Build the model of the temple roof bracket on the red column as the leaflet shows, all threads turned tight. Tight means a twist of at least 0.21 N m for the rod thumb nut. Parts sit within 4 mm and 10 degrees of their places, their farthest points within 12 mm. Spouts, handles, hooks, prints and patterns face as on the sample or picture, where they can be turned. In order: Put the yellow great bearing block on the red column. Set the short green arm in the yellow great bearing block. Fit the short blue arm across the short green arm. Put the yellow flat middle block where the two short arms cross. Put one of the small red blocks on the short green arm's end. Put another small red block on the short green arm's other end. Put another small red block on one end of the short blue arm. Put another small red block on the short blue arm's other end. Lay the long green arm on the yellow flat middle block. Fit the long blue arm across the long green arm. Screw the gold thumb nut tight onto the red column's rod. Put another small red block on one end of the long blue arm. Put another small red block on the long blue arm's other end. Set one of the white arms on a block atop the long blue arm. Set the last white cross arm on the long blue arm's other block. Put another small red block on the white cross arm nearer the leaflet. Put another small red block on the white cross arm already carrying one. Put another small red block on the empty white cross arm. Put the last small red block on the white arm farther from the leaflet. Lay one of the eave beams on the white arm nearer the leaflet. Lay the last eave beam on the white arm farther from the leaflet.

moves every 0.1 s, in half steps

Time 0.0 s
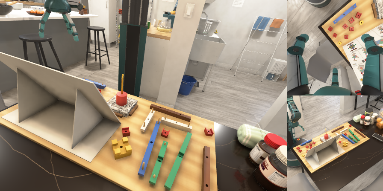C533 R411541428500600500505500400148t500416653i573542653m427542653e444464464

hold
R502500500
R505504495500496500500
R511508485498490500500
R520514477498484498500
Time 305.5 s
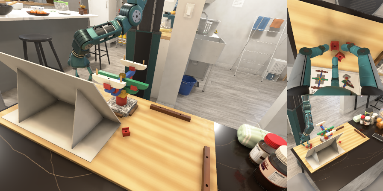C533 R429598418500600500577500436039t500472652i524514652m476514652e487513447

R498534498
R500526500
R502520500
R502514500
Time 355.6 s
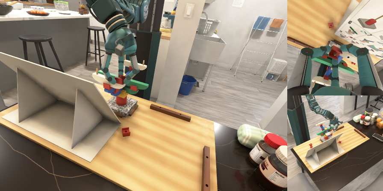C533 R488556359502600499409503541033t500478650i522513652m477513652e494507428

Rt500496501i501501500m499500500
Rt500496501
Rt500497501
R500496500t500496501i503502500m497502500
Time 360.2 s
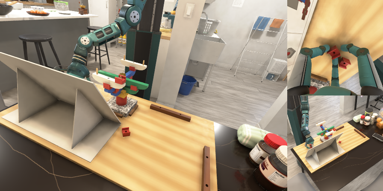C533 R432605406499600499532501595034t500474652i522513651m478513652e486514454

Rt500504501
Rt500497501i499499502m497502502
Rt500501500i501500501m501500500
Rt500507497i494497497m507496497
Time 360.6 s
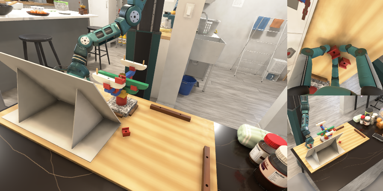C533 R432605406499600499532501595032t500475653i520511653m478513653e486514454

Rt500513495i488493493m514492493
Rt500514494i485492492m517490491
Ri490494495
R500500500t500508497i496498499m511493495
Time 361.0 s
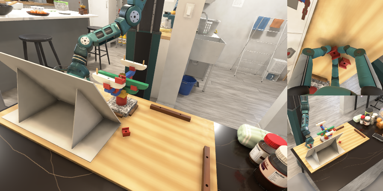C533 R432605406499600499532501595024t500478652i514508649m480511651e486514454

hold
hold
R500486500t500509497i495497498
R500470500
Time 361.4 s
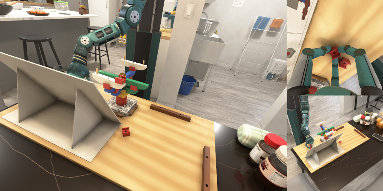C533 R432604406499600499532501595025t500478652i515509650m480511652e487514454

R504448497500498500500
R509432492500496498500
R520416478500492500500
R534406465500486500500t500510496i493496497m512492495
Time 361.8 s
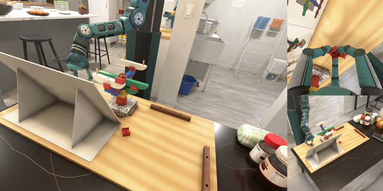C533 R434591404500600499530501596025t500478652i515509650m480511652e492516457

R546402452502482498500t500512495i492496496m514491494
R550404443500478498500t500513494i490495495m516490492
R553406439500476498500m516490492
R555410438500476498500i491495495m515490492
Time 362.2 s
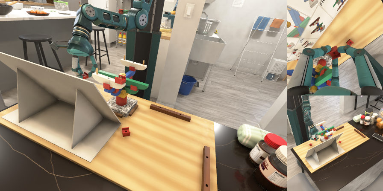C533 R444571393500600499515501599024t500479652i514508650m480511652e496517456

R557412436500478498500m515490492
R559414434500478498500m516489492
R559416436500478498500m516489492
R555420436500478498500m515489492
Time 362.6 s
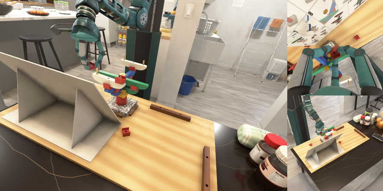C533 R456554380500600499499501600024t500479652i514508650m480511652e494515448

R550438443500480498500i491496496m515489492
R544458451500482498500t500510495i493497497m513491493
R527490470t500508497i496499499m510492495
R512516488i496499498m510492495
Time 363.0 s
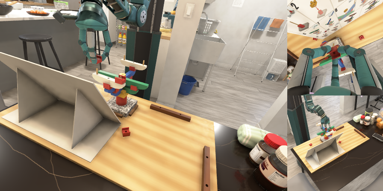C533 R465545370501600499487501599024t500478652i515509650m480511652e493512441

R502520500i495498498m510492495
R500508502498500500500i495498497m510492495
Ri495498498m510492495
Ri495498498m510491495
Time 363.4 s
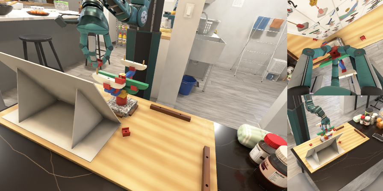C533 R465547370501600498487502599025t500478652i515509650m480511652e494513441

Ri495498498m510491495
Ri495498498m510491495
Ri495498498m510491495
Ri495498498m510491495
R498502500i495498498m510491495
R498506498t499509496i495498498m510491495
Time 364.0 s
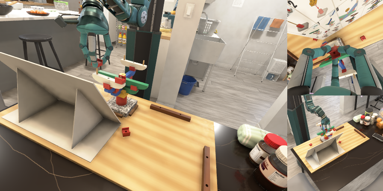C533 R465547370501600498488502599025t500478652i515509650m480511652e494513442

R498508498502500498500i495499498m510491495
R500510498i496499498m510491495
R500510498i496499498m510491494
R500512500i495499498m510491494
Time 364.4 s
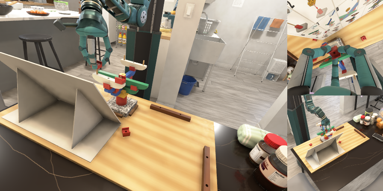C533 R465549370502600499488501599025t500478652i515509650m480511652e494513441

R500512500i495499498m511491494
R498514502i496499498m510491494
R498514502i496499498m510491494
R500512502i496499499m510491495
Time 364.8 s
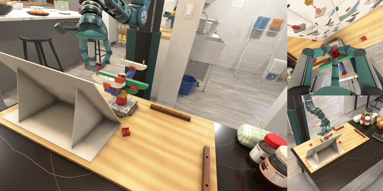C533 R464552370502600499488501599025t500478652i515509650m480511651e494513442

Rt499509496i496499499m510491495
Rt499510496i494498498m512490494
Rt499512495i492497496m513489493
Rt499513494i490496495m515488492
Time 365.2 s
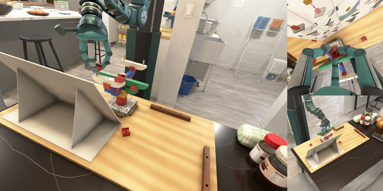C533 R464552370502600499488501599024t500478652i515509650m480511651e494513442

R502510500i491496496m514488493
R502516500t499513494i491496496m515488492
R502520500t499513495i491497497m514488493
R502522500t499512495i492497497m514488493
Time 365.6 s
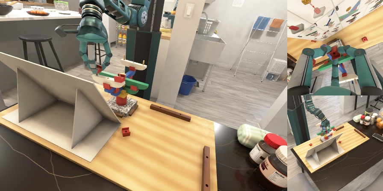C533 R464554370502600499488502599024t500479652i514508649m480511651e494513442

R502526500t499512495i492497497m514488493
R502528500t499512495i492497496m514488493
Rt499512495i492497497m513488493
Rt499512495i492497497m513488493
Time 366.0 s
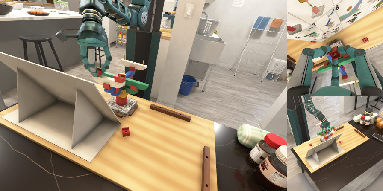C533 R464557370502600498488502599024t500479652i514508649m480511651e494513443

R502506500t499512495i492497497m513488493
R502504500t499512495i492497497m513488493
R502500500t499512495i492497497m514488493
R502498500t499512495i492497497m514487493
Rt499513495i492497497m515487492
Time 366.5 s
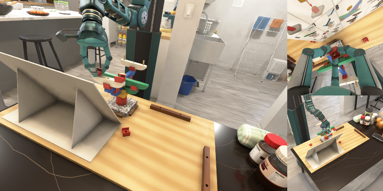C533 R464557370502600499488501599024t500478652i514508650m480511652e494514443

Rt499511495i495499497m512488493
Rt499510496i497500499m510490495
Rt499509496i497500499m510490494
Rt499507497i498500499m508492496
Rt500502499i499500500m503497499
Rt500499500i500500499m499500500
Rt500499500i501500500
Rt500499500i502501500m499501500
Rt500498500i502501500m498501500
Rt500498500i502501500
hold
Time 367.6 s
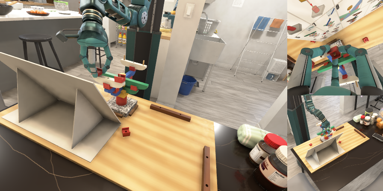C533 R465556370502600499488501599031t500475652i517510650m478513652e495513443

Rt500499500i503502501
Rt500499500i504502502
Rt500499500i505503502m499500500
Rt500499500
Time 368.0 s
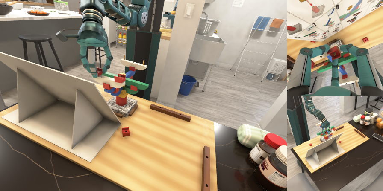C533 R465557370502600499488501599036t500473652i522513652m477513652e495513443

hold
R500496500t500497500i503502500m497501500
R500474500t500497500i503502500
R492452502501496504500
R464452513506480523500
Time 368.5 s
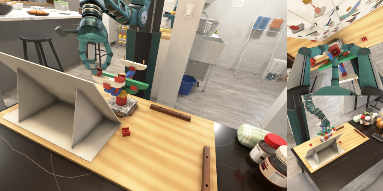C533 R464552370501600499487501599042t500470652i525515652m474515652e494513442

R432466525515462544500
R411482533521448555500
R404492533524440559500
R408498528525436558500
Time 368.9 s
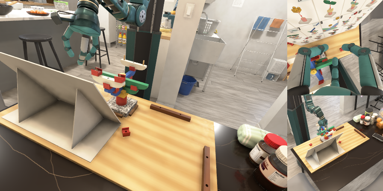C533 R447547376466594505458480589043t500470652i526515652m474515652e492512441

R415498523529432556500
R424496517532430551500
R435496512533428547500
R446498506535426542500
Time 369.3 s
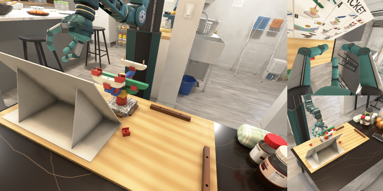C533 R430546380434575498436445554043t500470652i526515652m474515652e492513442

R456502502538426539500
R465508501541426535500
R475512499543424531500
R485516499543422524500
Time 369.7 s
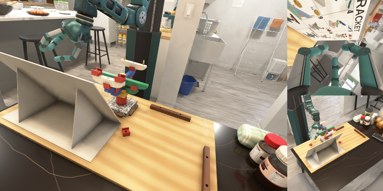C533 R422547379423560478439421501043t500470652i526515652m474515652e493514444

R494524501545422520500
R503530504546424516500
R510534508547424513500
R517540515551424509500
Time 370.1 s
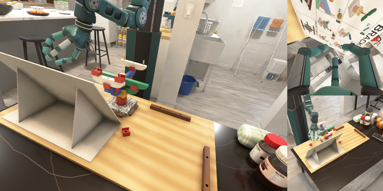C533 R422552380433561458463424447043t500470652i526515652m474515652e493514447

R523546524552424504500
R529552533553426500500
R533554543554426496500
R535556554556428493500
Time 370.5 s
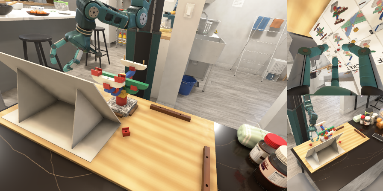C533 R428563386457578454502450413043t500470652i526515652m474515652e494515449

R535558565555428489500
R536558572556430485500
R536558581557432481500
R533558587559436478500
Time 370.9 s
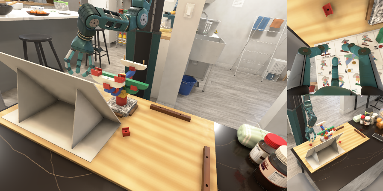C533 R436575401485595474544483412043t500470652i526515652m474515652e495516451

R529562588555442479500
R520568561538460485500
R512570532519478492500
R504558511507492497500
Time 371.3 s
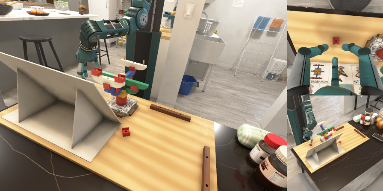C533 R441589415500600499568500426043t500470652i526515652m474515652e495516451

R503542504502498500500
R500522500
hold
hold
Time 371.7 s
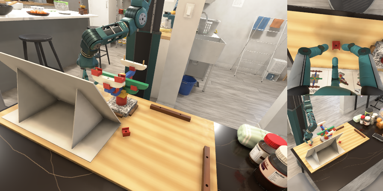C533 R441595416500600500568500427043t500470652i526515652m474515652e494515450

hold
hold
R501516496
R503534493498502500500
R503540493
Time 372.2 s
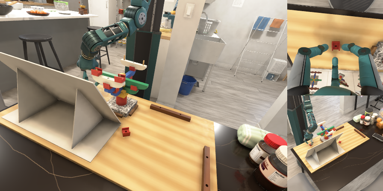C533 R441598415500600500568500427043t500470652i526515652m474515652e493515448

R502534498
R500526500
R500520502
R500514502
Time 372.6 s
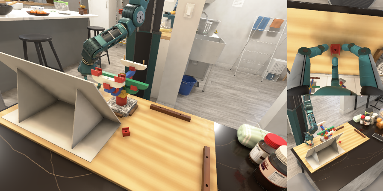C533 R442604415500600499568500426043t500470652i526515652m474515652e491514446

R498508500
R498504498
R500502500
hold
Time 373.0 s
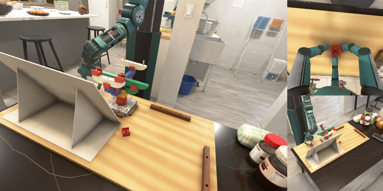C533 R441605415500600499568500426043t500470652i526515652m474515652e490513445

hold
Rt500505500i496498500m504498500
Rt500510500i492495500
Rt500504500i496498500m504498500
Rt500505500i496498500m504498500
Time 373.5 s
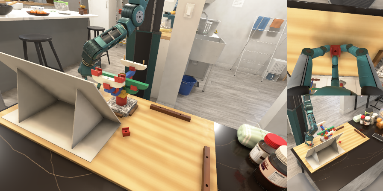C533 R441605415500600499568500426033t500477652i521512653m478513652e490513445

Rt500499500i501500500m504498500
Rt500501500i499500500m502499500
Rt500505498i493496497m505497498
Rt500510496i486492494m510494495
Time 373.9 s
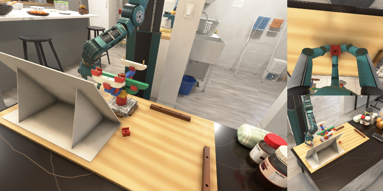C533 R441605415500600499568500426029t500477653i521512653m481511652e490513445

Rt500513494i483490491m514492492
Ri484491492m511494494
Rt500510496i487492494m507496497
Rt500508497i489494495m503498499
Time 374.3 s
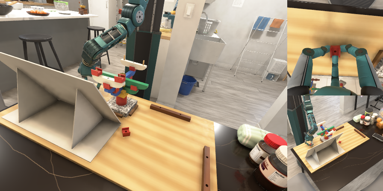C533 R441605415500600499568500426024t500478652i520511652m485509650e490513445

hold
hold
R500484500
R500466500
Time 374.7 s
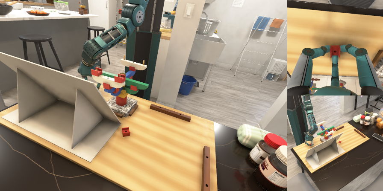C533 R441604415500600499568500426025t500478652i520511652m484509650e491513446

R500444500
R502426500
R504408497500498500500t500509496i489492495m505497497
R509398492502492500500t500511496i487491494m507496497
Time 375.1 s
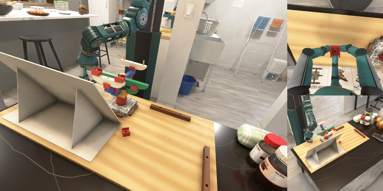C533 R442590414500600499568500427025t500478652i520511652m485509650e495516451

R520390476502482500500t500512495i486490493m508495496
R533390459500470500500t500513494i485490492m509495495
R551400447500458500500i485490492
R569412444502448500500i485489492m508495496
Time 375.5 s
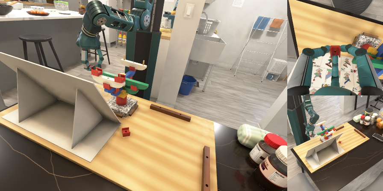C533 R448568407499600499581500441024t500478652i520511652m485509650e499517452

R585428445502440500500i485489492
R598442451502434498500i485489492
R608454467502432498500i485489492
R615460482500430498500i485489492
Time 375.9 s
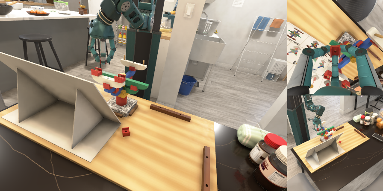C533 R467555398499600501598501481024t500478652i520511652m485509650e505518454

R620464499500430498500i485489492
R621466513500432498500i485489492
R617472526500434500500i485489492
R611476536500436498500i485489492
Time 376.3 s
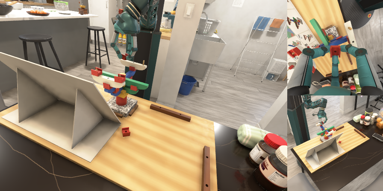C533 R491548400498600500596501529024t500478652i520511652m485509650e510519464

R597482536502442498500i485488492
R576490534502452498500i485488492
R549504523500468498500i485488492
R529512515500482498500i485488492
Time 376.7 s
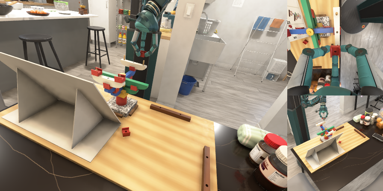C533 R507546406498600500580501560024t500478652i520511652m485509650e509519474

R513512506502492498500t500510496i488489493m505497498
Rt500508496i490491494m502498499
Ri490491494
Ri490491495
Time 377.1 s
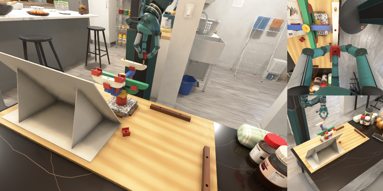C533 R509547407499600501578500563025t500478652i520511652m484509650e509519475

Ri490491495
Rt500509497i490491495
Ri490491495
Ri490490495
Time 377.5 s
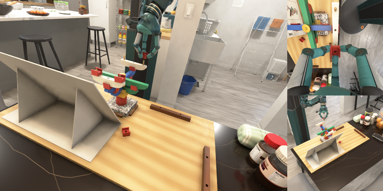C533 R509547407499600501578500562025t500478652i520511652m484509650e509519475

Ri490490495
R500502500501504496500i490490495
R498504502501508494500i490490495
R498506502501508496500i490490494
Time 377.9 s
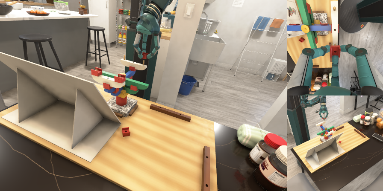C533 R509548407502600501580498560025t500478652i520511652m484509650e509519475

R500510500i490490494
R500514498i490490494
R502516500i490490495
R502516500i490490495m502498499
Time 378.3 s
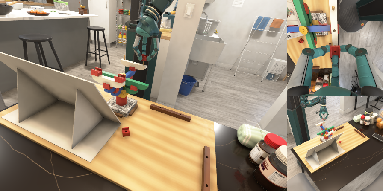C533 R509550407502600501581497559025t500478652i520511652m484509650e509519476

R502514500i490490495m502498499
R500510500t500510496i490490494m502498499
Ri489489494m503497499
Rt501511495i488488493m505496498
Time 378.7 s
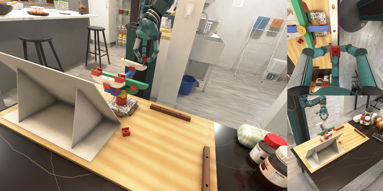C533 R509552407502600501581497559025t500478652i519511652m484509650e509519477

Rt501513494i487487492m507495496
Ri486487492m508495496
R502508500502500508500i486487491m507495496
R502516500505500515500i486487492m507495497
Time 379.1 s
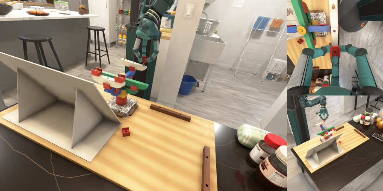C533 R509552407501600501581499559024t500478652i519511652m485509650e509519476

R502520500505500513500i486487492m506495497
R500522500i487487492m506495497
R500522500i487487492
R500522500t501512495i487487492
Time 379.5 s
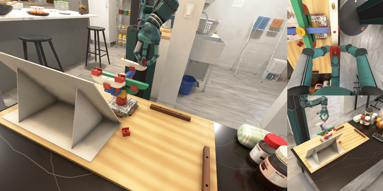C533 R509556407495600503581502559024t500479652i519511651m485509650e508519476

R500516500t501512495i487487492m506496497
Ri487487492m506496497
R500502500i487487492m506496497
R500500500i487487492m506496497
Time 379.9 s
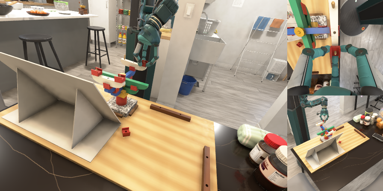C533 R509557407495600503581502559024t500478652i519511651m485509650e508519476

R500498500i487487492m506496497
R500496500i487487492
R500496500t501511496i489488494m503497499
Rt501509496i491489495m500499500
